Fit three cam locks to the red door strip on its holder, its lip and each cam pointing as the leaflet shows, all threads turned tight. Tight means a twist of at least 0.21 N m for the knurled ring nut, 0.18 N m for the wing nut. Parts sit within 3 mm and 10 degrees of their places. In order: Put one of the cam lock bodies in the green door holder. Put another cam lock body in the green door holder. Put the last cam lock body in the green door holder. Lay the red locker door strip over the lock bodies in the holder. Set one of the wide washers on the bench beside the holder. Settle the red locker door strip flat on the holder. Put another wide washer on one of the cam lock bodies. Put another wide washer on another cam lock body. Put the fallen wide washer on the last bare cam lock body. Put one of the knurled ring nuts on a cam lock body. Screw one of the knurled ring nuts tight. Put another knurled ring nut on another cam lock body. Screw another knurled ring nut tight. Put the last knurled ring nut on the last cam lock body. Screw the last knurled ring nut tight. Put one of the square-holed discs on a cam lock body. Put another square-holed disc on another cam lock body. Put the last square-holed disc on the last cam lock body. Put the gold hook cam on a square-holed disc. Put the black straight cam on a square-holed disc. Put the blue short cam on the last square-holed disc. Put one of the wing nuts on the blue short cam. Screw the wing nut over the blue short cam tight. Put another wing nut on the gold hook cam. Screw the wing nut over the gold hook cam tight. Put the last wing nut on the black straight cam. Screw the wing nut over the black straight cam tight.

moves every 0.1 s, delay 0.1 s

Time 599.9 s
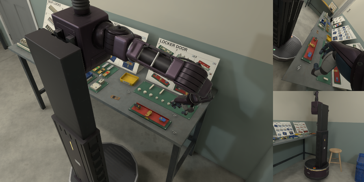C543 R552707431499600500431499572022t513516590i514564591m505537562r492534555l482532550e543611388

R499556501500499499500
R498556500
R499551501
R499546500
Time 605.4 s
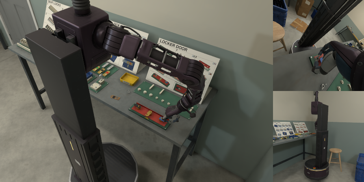C543 R544733440500600500401500488014t515521591i515557592m505538554r491535549l482534544e552631420

R486499515500462500500
R486499515499463500500e500505524
R486500516499466499500e499506523
R486501515500470499500
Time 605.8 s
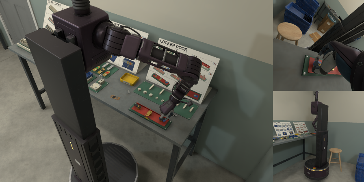C543 R539733446500600500420500441014t515521591i515557592m505538554r491535549l482534544e552633429

R487503514500476500500
R488504512500482500500
R492506508500490500500
R496506503
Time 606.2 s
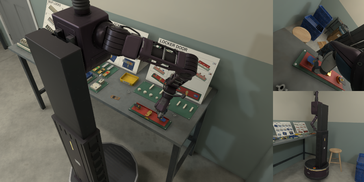C543 R535735451500600500438501422014t515521591i515557592m505538554r491535549l482534544e551635436

R498505500
hold
hold
hold
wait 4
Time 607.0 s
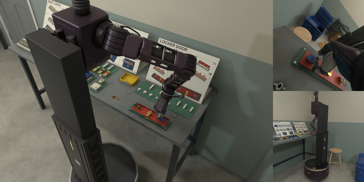C543 R535736451500600500438500422014t515521591i515557592m505538554r491535549l482534544e550636437

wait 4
R499501500
R499502500
R499503500499500500500
R499503500
hold
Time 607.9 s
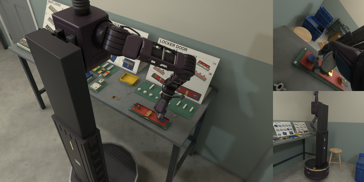C543 R535738450500600499438500422014t515521591i515557592m505538554r491535549l482534544e550638438

R499502500
R499503500
R499503500
R498502500
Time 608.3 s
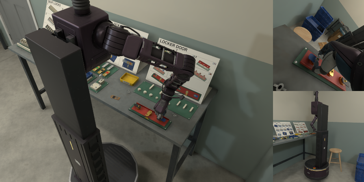C543 R535739451500600499438500422014t514521591i515557592m505538554r491535549l482534544e549638438

hold
R499500500
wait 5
R499499500500499500500t501503498i500496499r500501499
R499499500501496500500t500502499i500498500
R498499499501489500500t500499500i501500500r500499500
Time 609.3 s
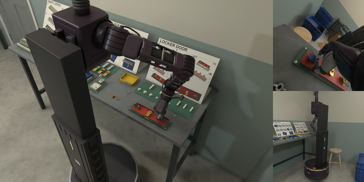C543 R535739451500600500439500421014t515521590i514557592m505538554r491535548l482534544e549638438

R498498499500471500500t499497500i500502499r500499501e498502505
R499498498500453500500t499496500i500503499
R499499499500442500500
R499499500500443499500t500499500i500503500m500500501l500500501
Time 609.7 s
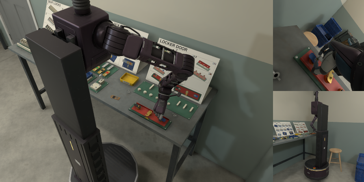C543 R534738450499600500490500400019t514517591i514560591m505538554r492534549l482534544e549639442

R499499501500462499500m500499504r500499502l500499502
Rt500501500m500499506r500498503l501498503
Ri499500500m500499506r500500505
R500500500r500500504l501499502
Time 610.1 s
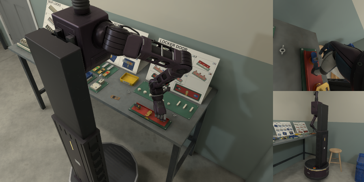C543 R534738450500600500524500403019t514517591i514561591m505536559r492533551l482533546e548639446

R500500500500500500500m500500502
Rr500500502l500500501
R499499500l500500501
Rt500505500i500495501l500501502
R499500501
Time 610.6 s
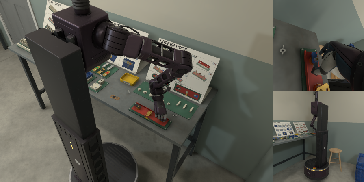C543 R535738450500600500524500403018t514518591i514561591m505536562r492533555l482532549e548639446

R499500501499501499500
R499500501499502499500t500502500i501495500
R499499500500503500500
R499499500500505500500t500498500i500499499
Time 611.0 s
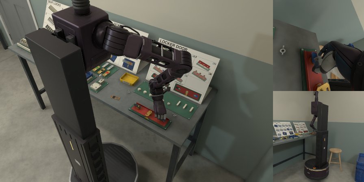C543 R535738450500600500522499402010t514523591i515555592m505536562r492534555l482533550e548639446

R499500500500518500500t500504498i501494497r500500499l500500499
R498500501500538500500t500503500i500499500r500501500l500499500
R498500501500554500500t500504500r500501500
R499500502500560500500t501506498i501494498m500500499r500500499l501500500
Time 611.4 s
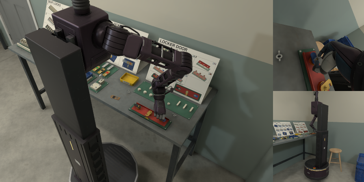C543 R534738450500600500487500401006t514525590i515551591m505536562r492534555l482533550e549639441

R499500502500561500500t502511495i502489494m500500497r500500497l501500498e502501474
R499500502500561500500t502511495
R499499501500562500500t502507497i501494498m500500497l501500498
R500499501501562500500t501501500i499503502m500500497r500500498l500500498
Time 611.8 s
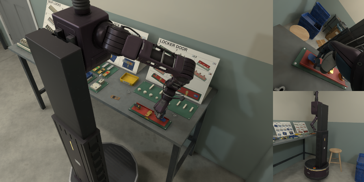C543 R534738451500600499417499444000t515533587i517543587m505536559r492534553l483533548e549640430

R500500500501561500500t500499501i499505503r500500498
R500500500500560500500t500497502i499506503m500500497r500500498l500500498
R500500500500561500500r500500498
R500501501500561500500t501496502i499506503m500501499r500501499l500501499
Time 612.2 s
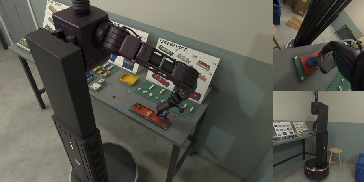C543 R535738451499600499403499525000t514533588i516544588m506536556r492534551l482533546e547638414

R499501500501561499500t501495502m500500501l500501500
R499501501501561499500m500500503r500501501l500501501
R499500501501557500500i499507504m500500503r500500502l500500502
R499500501500551500500m500500503
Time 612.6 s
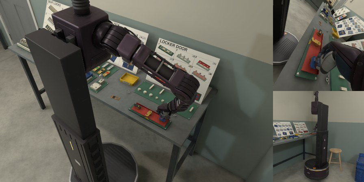C543 R535738451500600500454500589000t514532587i517544588m506537557r492535551l482534546e542637399

R498501500500545500500t501496503i498507504r500499502l500499502
R499501500500532500500m500500502
R499501500500516500500r500500502
R498501503500494500500t501496502
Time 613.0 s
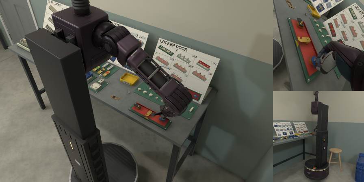C543 R536738450499600500506500600000t513530589i516546589m506537560r492534553l482533548e533640389

R498501505501474500500m500500501l500500501
R499500504501460500500t501500500i500498501e524491528
R499498502500450499500t501499500i500502500m500500502r500500501l500500502e523492531
R497497500499442500500i500502500
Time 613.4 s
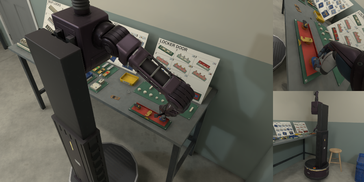C543 R536738451500600501470499595003t514527590i515550592m506537561r492534554l482533549e541637398

R497497499499454500500
Rr500500501
R498499500499494500500
hold
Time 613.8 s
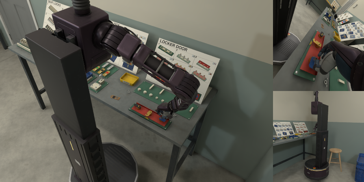C543 R535737451499600500429499570006t515526590i515552592m506537562r492534555l482533550e545637405

hold
hold
R499498501500476500500
R498497501500452499500
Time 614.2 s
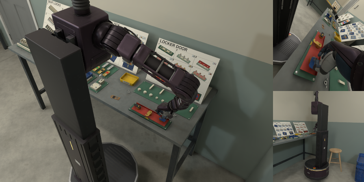C543 R535737451499600500427499568006t515526590i515552592m506537562r492534556l482533550e545637406

R498496501500437499500
R498496500499435499500
R499497499499435500500
R499498499499435500500
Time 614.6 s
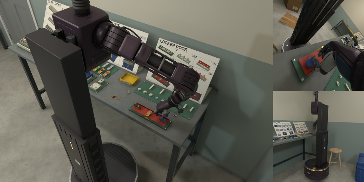C543 R534736451500600501400500492006t515526590i515552592m506537562r492534556l482533550e548639421

R499499499499435500500
R499499499499435499500e502500536
R499500499499435499500
R500500499500435499500
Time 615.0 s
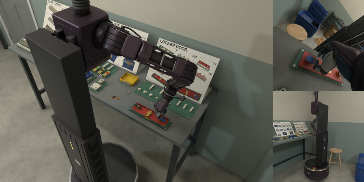C543 R534736451500600501443500418006t515526590i515552592m506537562r492534556l482533550e549639434

R500501499500435500500
R499503499499439500500
R499506501499459499500e496503517
R498508501500481499500
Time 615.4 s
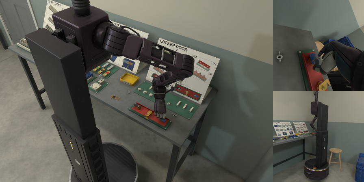C543 R535736450500600500524500403006t515526590i515552592m506537562r492534556l482533550e548640442

hold
R499502499
hold
hold
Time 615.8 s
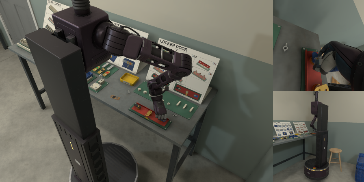C543 R535738450500600500532500405006t515526590i515552592m506537562r492534556l482533550e548641443

hold
R498500501499524500500
R498500501499549500500
R499500501500563501500
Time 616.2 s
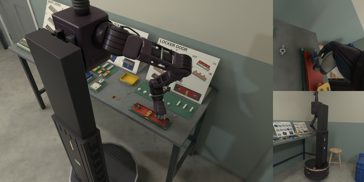C543 R534738450500600499502499400006t515526590i515552592m506537562r492534556l482533550e548641441

R499499501501564501500
R499499501500564500500
R499499502500564500500t501501500
R500500502500564500500t501502500e500498469
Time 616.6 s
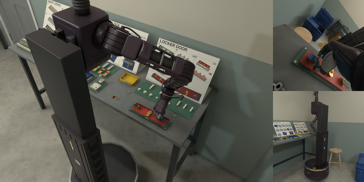C543 R534738451500600500424499435007t514525591i515553592m506537562r492534556l482533550e548642430

R500500501501565500500
R500500501501565500500t501502500
R500499500500565500500i499499500
R500499500500564500500
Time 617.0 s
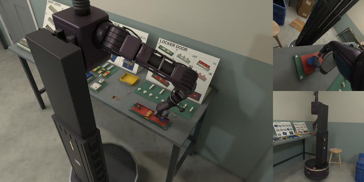C543 R535739451500600500402500518006t514526591i515553592m506537562r492534556l482533550e547640415

R500499500501564500500
R500500500501564500500t502502499
R500500500501563500500
R499499500500559500500
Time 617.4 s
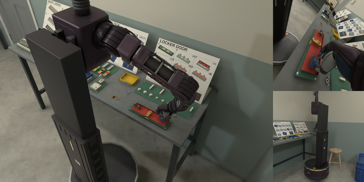C543 R535739451500600501452499588006t514526591i515552592m506537562r492534556l482533550e542638400

R498499500500553500500
R499499499500542500500
R498499499500523499500
R498500501500499499500
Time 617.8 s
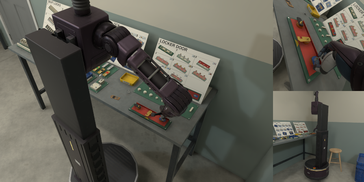C543 R535738450500600500506500600005t514527590i515553592m506537562r492534556l482533550e533640389

R498500504501474500500
R498499504501457500500e525490529
R499497502500445500500e524491533
R498496501499438500500
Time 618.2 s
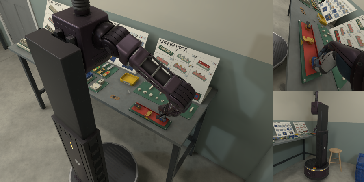C543 R535738451500600502449498586004t516528590i515552592m506537562r492534556l482533550e541638398

R498495499498435499500t499500500
R498495499499435499500t499499500
R498495499499434500500
R498495500499435500500
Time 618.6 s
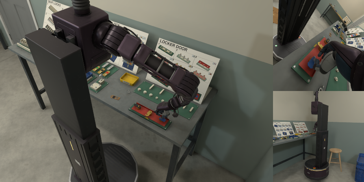C543 R534736451500600502403499526005t515527590i515552592m506537562r492534556l482533550e547638412

R499497500499434500500
R499499500499434499500e506502544
R499500500499435499500
R499499500499435499500
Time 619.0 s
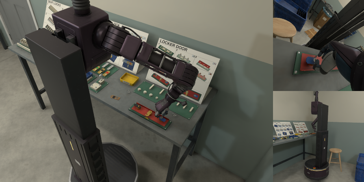C543 R534736451499600501426500432005t515527590i515552592m506537562r492534556l482533550e549639428

R498499499499435500500
R498500499499434500500e499499530
R499501499500435499500
R500503500500439499500
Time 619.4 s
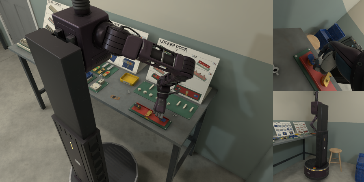C543 R535736450500600500495500400005t515527590i515552592m506537562r492534556l482533550e549639439

R499506501500459500500
R498508501500481500500
R498506500
hold
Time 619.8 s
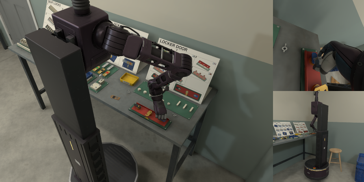C543 R535738450500600500532500405005t515527590i515552592m506537562r492534556l482533550e548641443

hold
hold
R499499501500525500500
R498500502500549500500
R499500502499563500500
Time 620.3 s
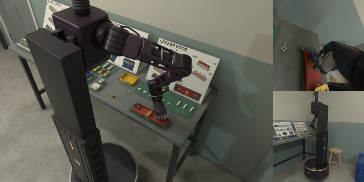C543 R534738450500600500512500401005t515527590i515552592m506537562r492534556l482533550e548641440

R499500501500564500500
R499499501500564500500
R499499502500564500500e501498472
R499500502500564500500
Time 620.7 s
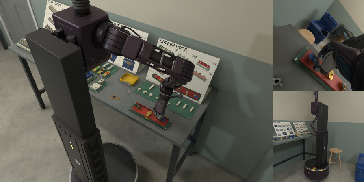C543 R534739451500600500431499427006t514526590i515552592m506537562r492534556l482533550e548642430

R500500502500565500500i500501500
R500500501501564500500
R500499501501564500500
R500499500500564500500t501501501
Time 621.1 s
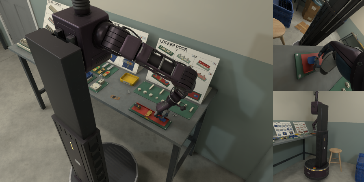C543 R535739451500600500400500508006t514526590i515553592m506537562r492534556l482533550e546640415

R500499500500564500500i500499500
R500500500501564500500
R500500500501563500500
R500499499500558500500t502502499
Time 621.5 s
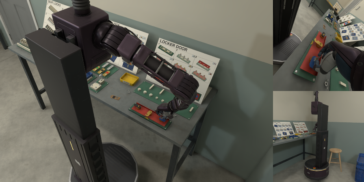C543 R535739452499600501443499582006t514526591i515553592m506537562r492534556l482533550e542638400

R499499499500553500500
R498500499500542499500
R498500498500524499500i500499499
R497499501500499500500t502502499
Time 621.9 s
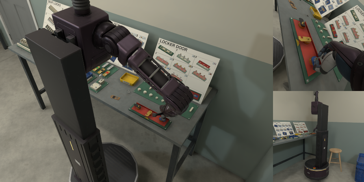C543 R536739451500600500505500600006t514526591i515553592m506537562r492534556l482533550e533641390

R497499503501474500500
R498499504501456500500e525490528
R499498502500445500500t501502499e524492533
R498496501499439500500i500500501
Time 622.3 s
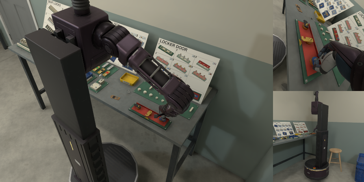C543 R535738451500600502467498594006t516526591i515552591m506537562r492534556l482533550e541638398

R498494500499436500500
R498494499499435499500t499500500
R498495499499435499500t499499501
R498496500499435500500t499499500
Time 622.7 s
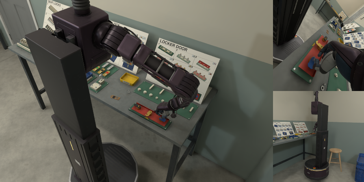C543 R535736451500600502406499535004t515528590i515552592m506537562r492534556l482533550e547638412

R498498500498435500500
R499499500499434499500e506502545
R499499500499434499500
R499499499499435499500
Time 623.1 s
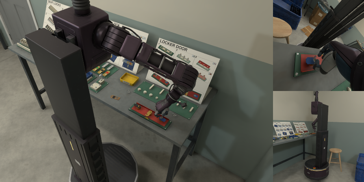C543 R534736451500600501414500450005t515527590i515552592m506537562r492534556l482533550e549639428

R498500499499435500500
R499500499500435500500
R499502499500435500500
R499503500500439499500e497501523
